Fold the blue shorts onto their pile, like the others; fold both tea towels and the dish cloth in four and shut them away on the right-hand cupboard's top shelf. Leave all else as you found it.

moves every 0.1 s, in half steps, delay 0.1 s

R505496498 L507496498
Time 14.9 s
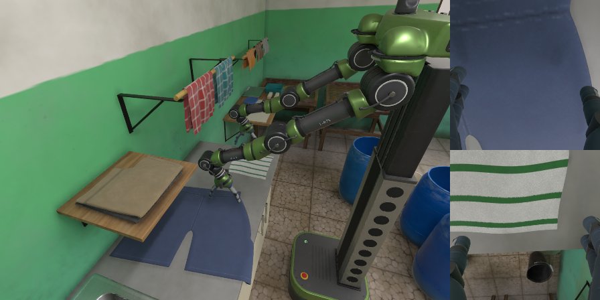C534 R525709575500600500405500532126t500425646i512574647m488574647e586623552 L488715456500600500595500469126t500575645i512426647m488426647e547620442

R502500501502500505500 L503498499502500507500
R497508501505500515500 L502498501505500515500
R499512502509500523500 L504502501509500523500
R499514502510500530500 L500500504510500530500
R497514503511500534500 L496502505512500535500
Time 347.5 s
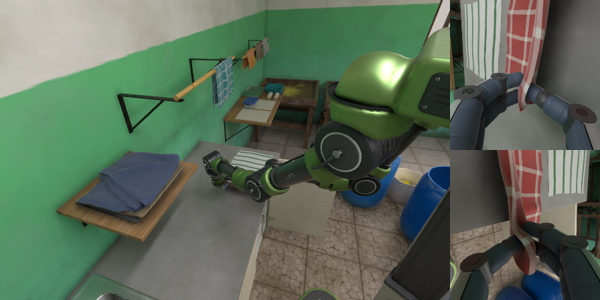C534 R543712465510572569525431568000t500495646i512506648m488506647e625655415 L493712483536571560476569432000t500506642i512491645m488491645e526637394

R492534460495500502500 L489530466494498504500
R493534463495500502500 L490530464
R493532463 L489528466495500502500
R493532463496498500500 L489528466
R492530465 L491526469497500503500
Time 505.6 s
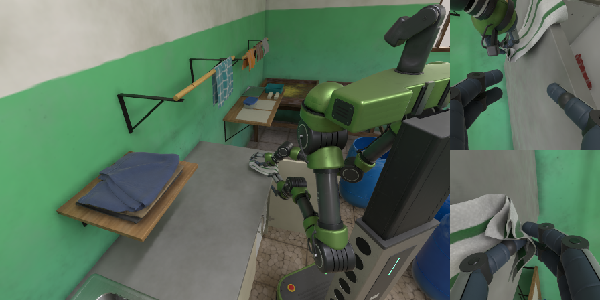C534 R533717539416527547477404514000t500494646i512506647m488505648e646685465 L553714482467531589511595471052t500535646i512466647m488466647e575674351

R500498500
R510498495
R519496494500496500500
R528494494500492500500
R531492492500490500500
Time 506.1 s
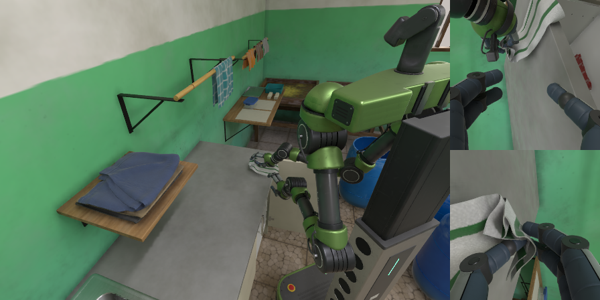C534 R534716539420527554478404516000t500494646i512506647m488505648e645685463 L553714482467531589511595471052t500535646i512466647m488466647e575674351

R536494490500488500500
R537492488500488500500
R541492488502486501500
R542492486501486503500
R545494487501488503500
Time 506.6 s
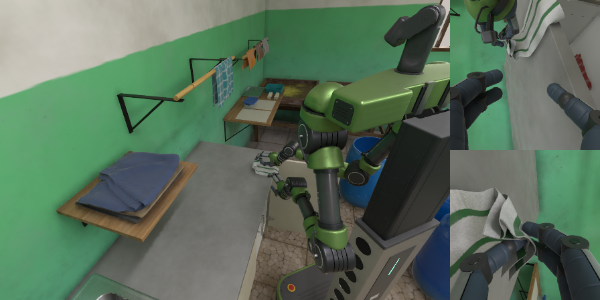C534 R541715537416527546476404513000t500494646i512506647m488505648e652687461 L553714482467531589511595471052t500535646i512466647m488466647e575674351

R546494485501488503500
R546494485502488501500
R546492485501488503500
R546494485499488502500
R546498485499488502500
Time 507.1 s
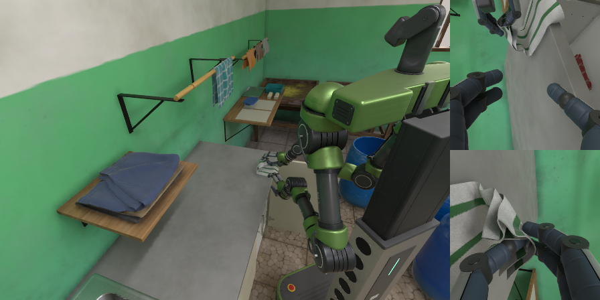C534 R551714534411526539476403511000t500494646i512506647m488505648e659690457 L553714482467531589511595471052t500535646i512466647m488466647e575674351

R545500487502488501500
R544502487502490501500
R541504488
R539506487500494500500
R537506488
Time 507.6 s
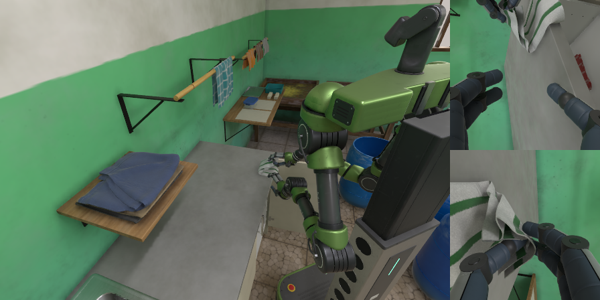C534 R560715531409526532476403509000t500494646i512506647m488505648e666691453 L553714482467531589511595471052t500535646i512466647m488466647e575674351

R534506489500496500500
R530508490500496500500
R524506492
R515504493
hold
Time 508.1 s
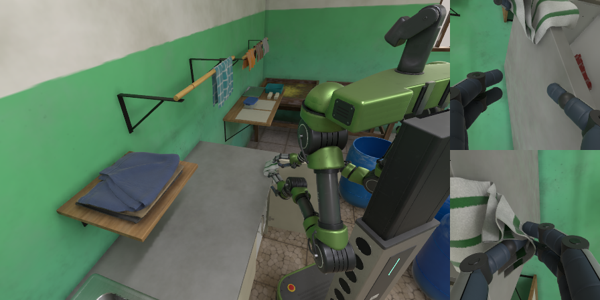C534 R567716529408526529476403508000t500494646i512506647m488505648e670692449 L553714482467531589511595471052t500535646i512466647m488466647e575674351

R503500499
hold
hold
hold
hold
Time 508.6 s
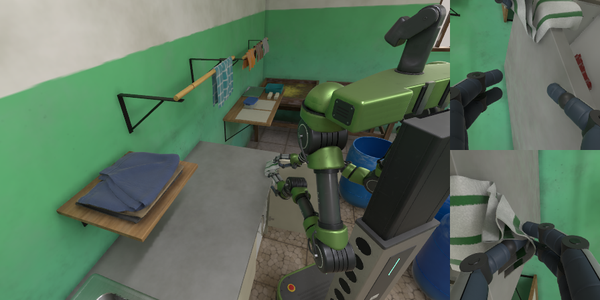C534 R567716529408526529476403508000t500494646i512506647m488505648e670692449 L553714482467531589511595471052t500535646i512466647m488466647e575674351

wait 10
R506490496499498502500
R509480493
R512470490501498503500
R513466488501498503500
R516462487501498503500
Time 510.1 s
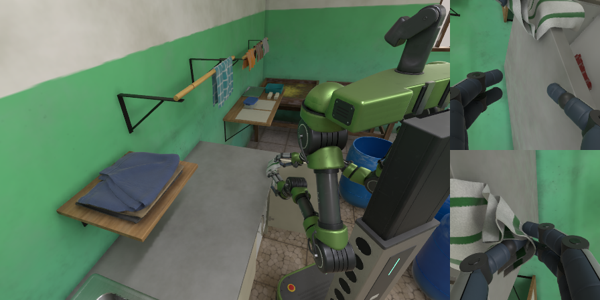C534 R568714528407525528476403508000t500494646i512506647m488505648e671692448 L553714482467531589511595471052t500535646i512466647m488466647e575674351

R516460485501496503500
R517458483
R518458481501496503500
R520462476500496504500
R522468470500496504500
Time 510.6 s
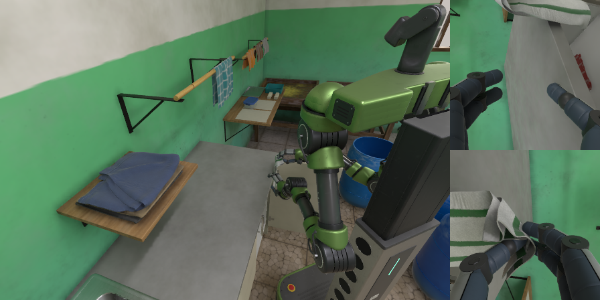C534 R572704525406523526478403507000t500494646i512506647m488505648e673692446 L553714482467531589511595471052t500535646i512466647m488466647e575674351

R524480464500496504500
R524490460501496503500
R520504458501494503500
R517514460
R510522468
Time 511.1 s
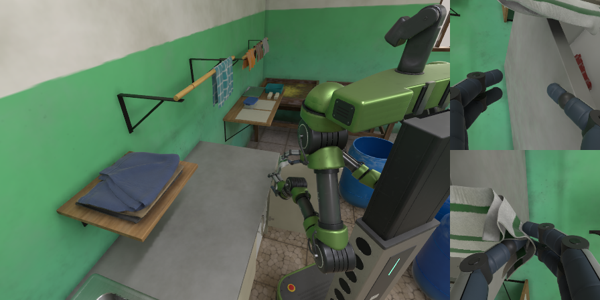C534 R576701517405521524480402506000t500494646i512506647m488505648e678692440 L553714482467531589511595471052t500535646i512466647m488466647e575674351

R505530474
R501530481
R501530485
R501518492
hold
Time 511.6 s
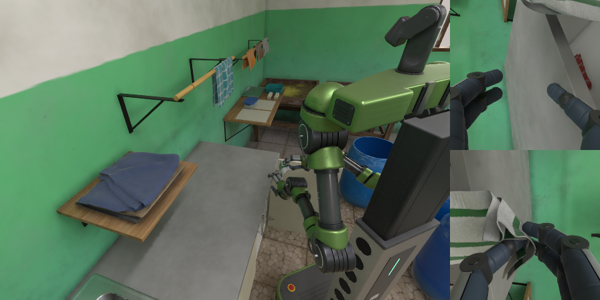C534 R577708512405521523480402505000t500494646i512506647m488505648e682691435 L553714481467531589511595471052t500535646i512466647m488466647e575674351

R501502498
hold
hold
hold
hold
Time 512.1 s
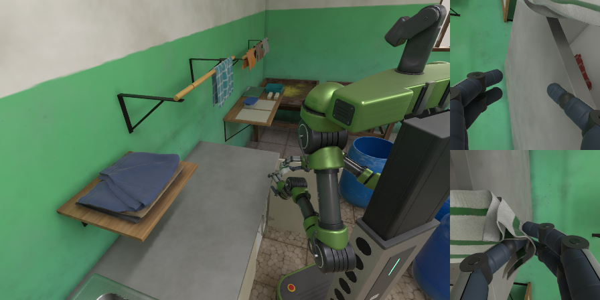C534 R577708511405521523480402505000t500494646i512506647m488505648e682691435 L553714481467531589511595471052t500535646i512466647m488466647e575674351

R500500500
hold
hold
hold
hold
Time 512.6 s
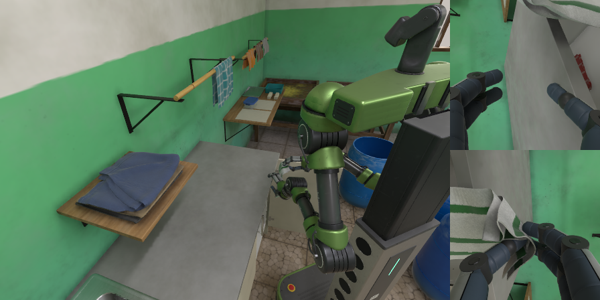C534 R577709512405521523480402505000t500494646i512506647m488505648e682691435 L553714481467531589511595471052t500535646i512466647m488466647e575674351

hold
hold
hold
hold
hold
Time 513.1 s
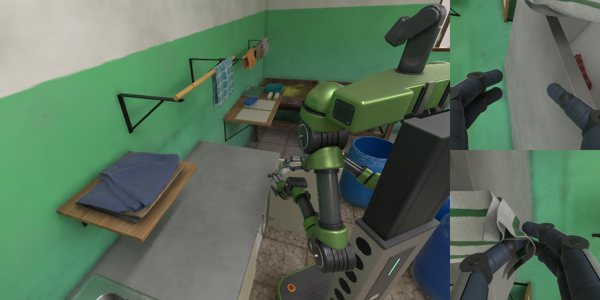C534 R577709512405521523480402505000t500494646i512506647m488505648e682691435 L553714481467531589511595471052t500535646i512466647m488466647e575674351

B500500502
R504500500 B500499503
R504500500500502500500 B500499504
R508500501 B500498505
R507498503500504500500 B501498506
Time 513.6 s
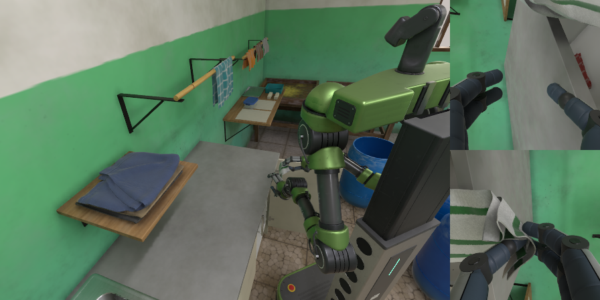C534 R577709511405521522480402505000t500494646i512506647m488505648e682691435 L552714481467531589511595471052t500535646i512466647m488466647e576674351

R509498504 B501498506
R509498504500504500500 B500498507
R509500504500504500500 B500498509
R512498502502504501500 B501497510
R514498503502506501500 B501497510
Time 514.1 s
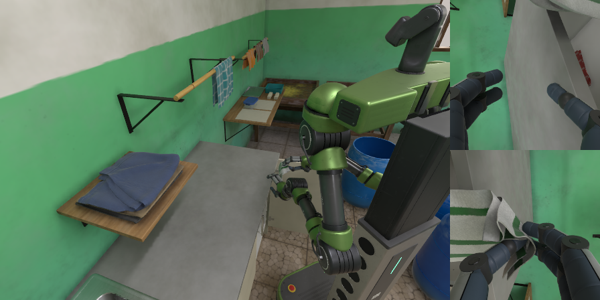C534 R577709511405521522480402505000t500494646i512506647m488505648e683691436 L551714479464531588512595471052t500535646i512466647m488466647e578674350

R513500505499506502500 B500496511
R515500506499506502500 B501496512
R515500506500506500500 B501496513
R517500506500506500500 B501496514
R517500506500508500500 B501496515
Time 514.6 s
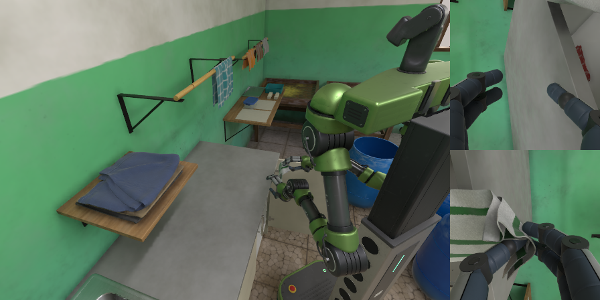C534 R577709511405520522480402505000t500494646i512506647m488505648e685691438 L550714477460531586513595472052t500535646i512466647m488466647e582674349

R519498505500508500500 B501496516
R521498508500508500500 B501495517
R521498508500508500500 B501495517
R522500509500508500500 B501495518
R522500509500510500500 B501495519
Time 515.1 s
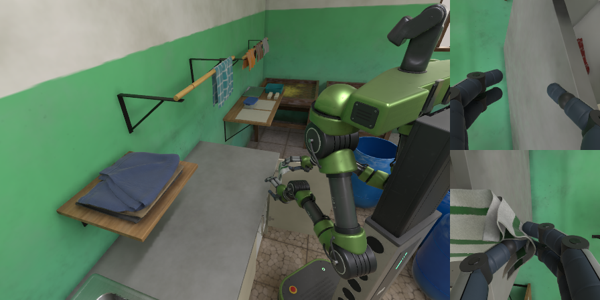C534 R577708511405520522480402505000t500494646i512506647m488505648e687690440 L548714473455531584514595472052t500535646i512466647m488466647e588674347

R522500509500510500500 B501494519
R522500509500510500500 B501494520
R524500509500510500500 B501494521
R526500510500510500500 B502494521
R526500510500510500500 B502494521
